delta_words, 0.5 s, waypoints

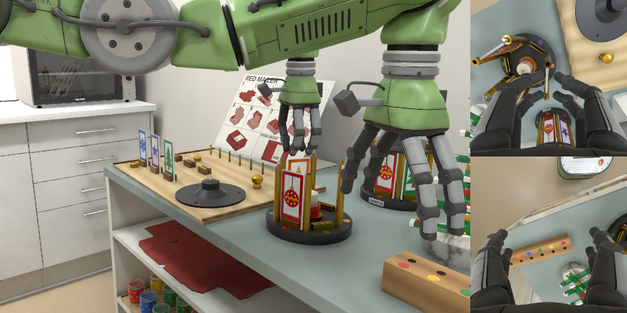R 195 177 471, 0 100 0, -33 0 94, 126, tips 18 -74 147, 18 74 147, -18 74 147, -18 -74 147. L 134 199 851, 1 100 0, -29 0 96, 14, tips 18 15 146, 18 -15 147, -18 -16 147, -18 15 146. Base. Camera 353, 0 25 97, 100 -1 0

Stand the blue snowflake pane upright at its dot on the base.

R right 0 tipaway 0 L left 49 up 27 away 70 ccw 9 open 1t500500500i500500500m500500500r500500500 B500500500
